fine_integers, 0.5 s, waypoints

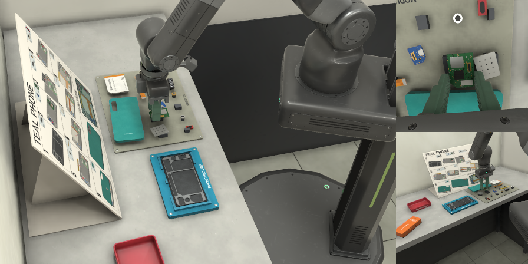R 484 161 46, 0 0 -100, -39 92 0, 32. Camera 285 1229 1060, 6 -71 -71, -99 -14 6
48417,16098,4578,-6222,30787,41,3182

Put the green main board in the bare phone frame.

42753,25526,5013,-6467,30759,11,2903
